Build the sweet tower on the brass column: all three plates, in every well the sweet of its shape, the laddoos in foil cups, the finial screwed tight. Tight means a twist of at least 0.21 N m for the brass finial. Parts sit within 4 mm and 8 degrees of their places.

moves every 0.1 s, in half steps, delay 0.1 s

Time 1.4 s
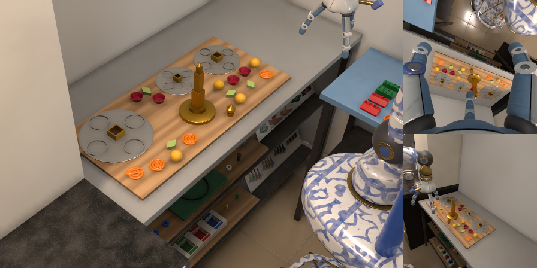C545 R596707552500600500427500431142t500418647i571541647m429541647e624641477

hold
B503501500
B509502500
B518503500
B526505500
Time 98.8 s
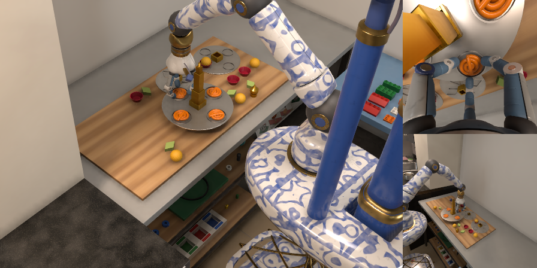C545 R493782582501600500402501520047t500469646i528515647m473515647e535669534

Rt500495500i504503500m494504500
R500500500m494504500
Rm494504500
Rm499501500
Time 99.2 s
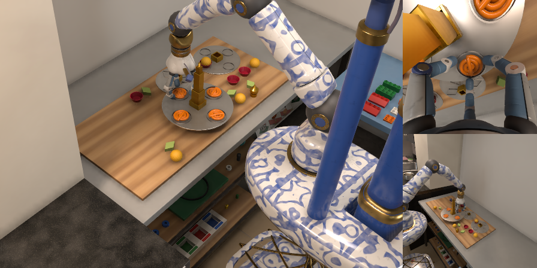C545 R492782582501600500402501520056t500464646i532518647m468518646e534669534

hold
hold
R500480500
R498458505
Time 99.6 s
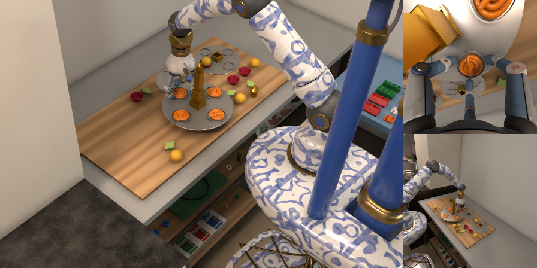C545 R492782581501600499402501520059t500464646i533518647m467519646e534669534

R491440522501492502500e508488494
R484432544500480500500
R480440571500470500500
R480458593500466500500
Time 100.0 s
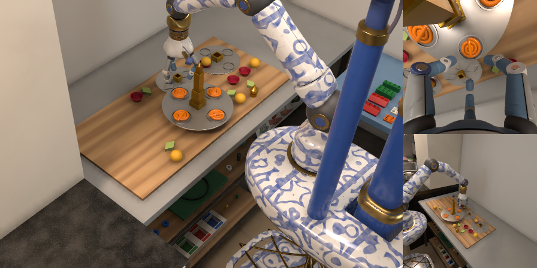C545 R490769588500600500400500510058t500463646i533518647m467519646e537667533

R491480606500462500500
R505496610500460500500
R522508608501458502500
R538518604501458502500
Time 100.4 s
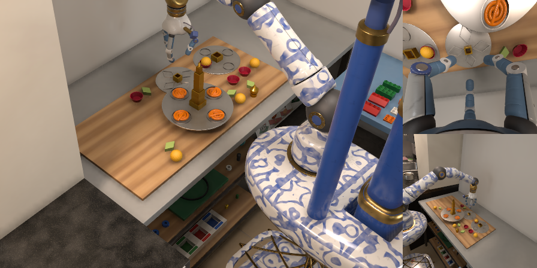C545 R489765611501600499402501481058t500463646i533518647m467519646e536679547

R553526594501458502500
R566532585503458501500
R580532572503458501500
R587532559503460501500
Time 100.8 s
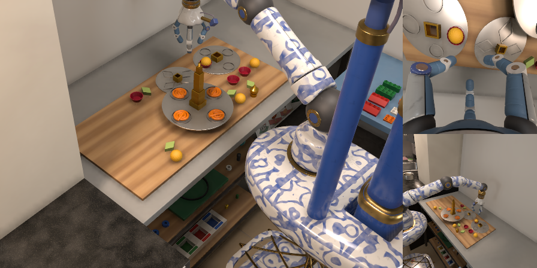C545 R502771631501600499413500450058t500463646i533518647m467519646e541693562

R588532545501466502500
R586532532501470502500
R569528521502478499500
R546522510502488499500
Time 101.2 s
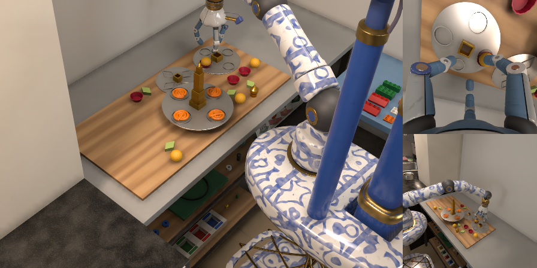C545 R520778639500600499428500430058t500463646i533518647m467519646e552694568

R520512503
hold
hold
R500498500
hold
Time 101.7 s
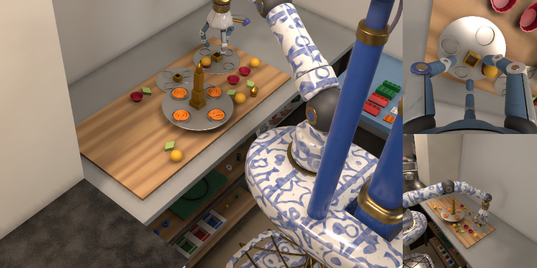C545 R524780640500600500431500428058t500463646i533518647m467519646e555693569

hold
R499516498t500503500i496498500m504498500
R499534498t500502500i495498499m504498499
R500540500t500501500i498499500m501499500
R500538500i498499500m501499500
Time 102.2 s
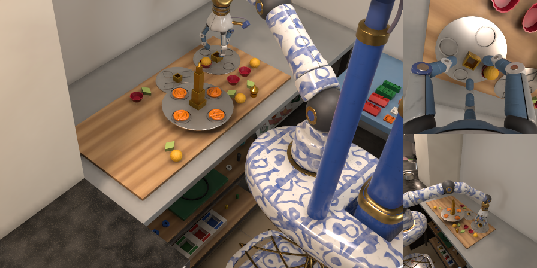C545 R524783640500600500431500428054t500465646i530517647m470518646e554694570

R500530500t500504499i495497499m505497499
R500522500t500500501i499500500m501500500
Rt500503500i495497499m505498499
Rt500499501i502501501m499501501
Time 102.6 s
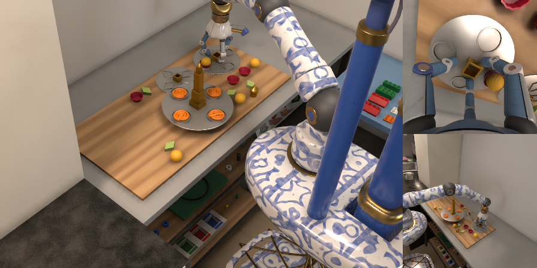C545 R524790640501600500431500428047t500468645i526515646m473516646e554698571

Rt500499501
hold
Rt500501501i498499500m502499500
R500506500t500507501i492495500m507496500
Rt500511500i489494500m510494500
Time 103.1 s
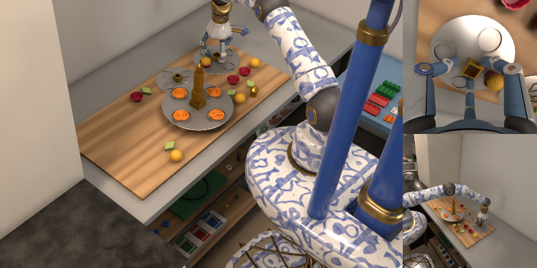C545 R524790640501600500431501428047t500468646i527515647m473516647e554697571

R499508498t500512500i489494500m510494500
Rt500513500i500501499m510494500
Rt500505500i496499499m503499499
Rt500505497i486494494m512494494
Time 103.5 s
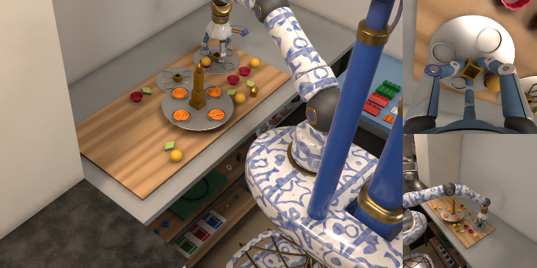C545 R524790640500600500431500428030t500481647i523511648m479511648e554698571

Rt500512492i474487487m521488487
Rt500517489i469484481m527485482
Ri470486482m527487483
Ri471487484m527489485
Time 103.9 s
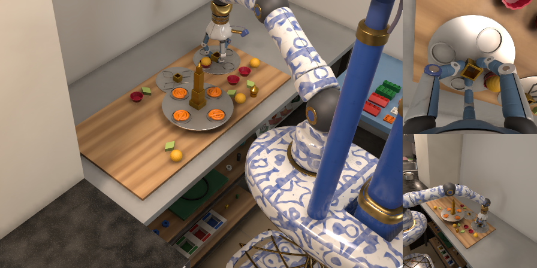C545 R524791640500600499431500428026t500482645i521509646m480508646e554698571

R500496500t500510495i478491490m520494491
R501482497t500509495i479491490m520495491
R501466493i478491490
R504446482t500511494i475489487m523493488
R507428470t500513494i472488485m525491487
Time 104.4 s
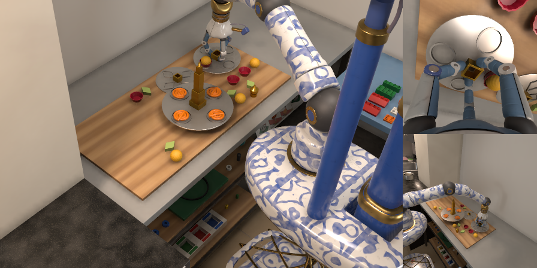C545 R525788639500600500431500428026t500483644i522509646m480509646e554695570

R507418456500498500500t500514493i470487483m528490485e504422460
R507416447
R504418442497498499500
R504422437497498499500m528491484
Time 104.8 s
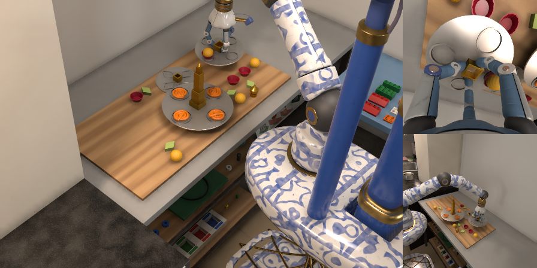C545 R526771631500600501431500428025t500483644i521509646m480509646e556678561

R501426432
R496428428499498498500
R493432425
R490436424497498499500
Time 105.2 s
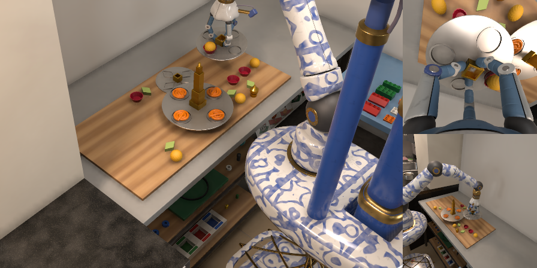C545 R526755616500600501432501427025t500484644i521509646m480509646e559663548

R484440421i469488482m528491484
R480444418497498499500
R474452414497496499500
R467460414
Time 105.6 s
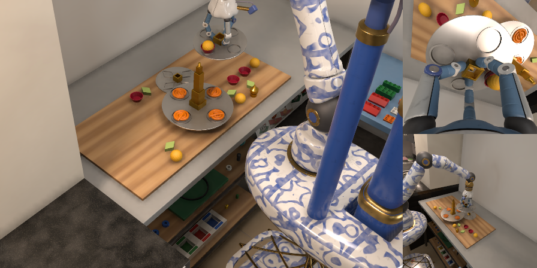C545 R523743599501600500433501426025t500484644i521509646m480509646e563653534

R462468414
R458476414497498499500t500512494i469489482m529491484
R455490422
R455500435
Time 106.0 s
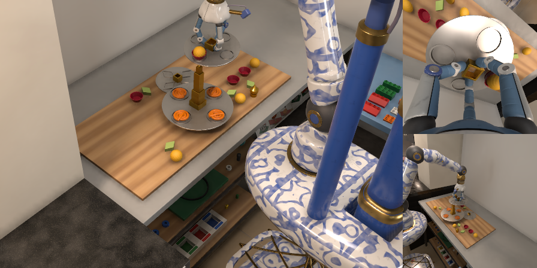C545 R515736581501600500434500425025t500484644i521509646m480509646e565648523

R466508457
R479512473
R491508487t500511494i468490481m529491483
hold
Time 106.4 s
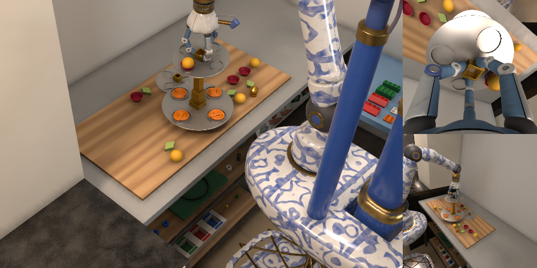C545 R508738570501600500434500425025t500484644i521509646m480509646e564647520

R500498500
hold
R500498500498500501500
R501506502493500508500
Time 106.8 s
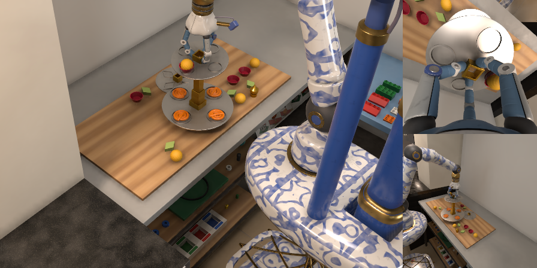C545 R507738570501600499434500425025t500484644i521509646m480509646e564647520

R500516504487502514500
R502528504489502510500t500510495i468491482m529491484
R501536502
R500534500
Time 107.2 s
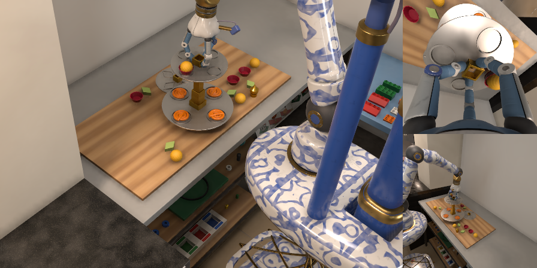C545 R507743570494600492434490426025t500484644i521509646m480509646e564648522

R502526499
R503510501
hold
R500498500t500509496m530492484
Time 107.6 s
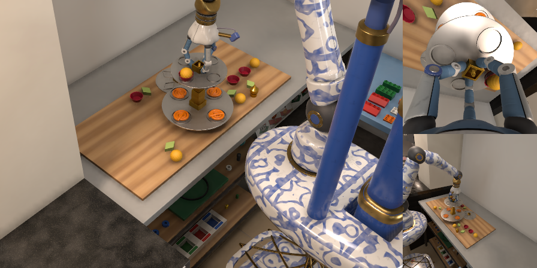C545 R507748570494600492434490425025t500484644i521509646m480509646e563649524

hold
hold
R502504499i467491481m530492483
R502510499
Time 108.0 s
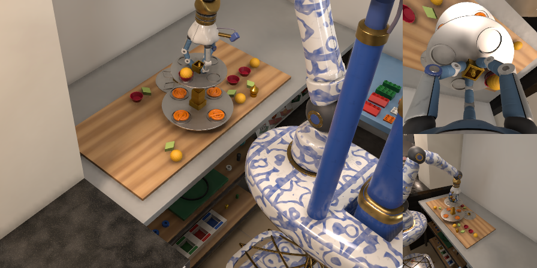C545 R507748570494600492434491426025t500484644i521509646m480510646e563649524

R502514499
R500512500t500508496
hold
R500500500
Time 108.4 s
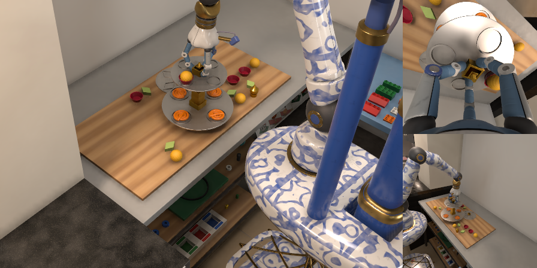C545 R507751570494600492434491426025t500484644i521509646m480510646e562649525

hold
hold
R500510500
R501524497499500498500t500507497
R501536497
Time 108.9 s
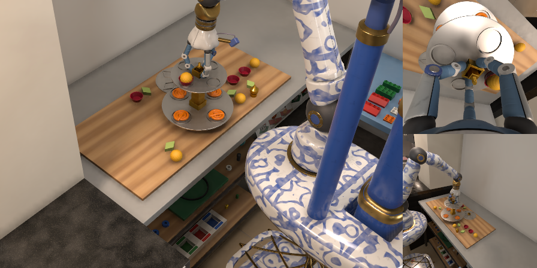C545 R507753570495600492434491426025t500484644i521509646m480510646e562650526

R500544500i467492481
R500544500
R500540500m531493483
R502530499
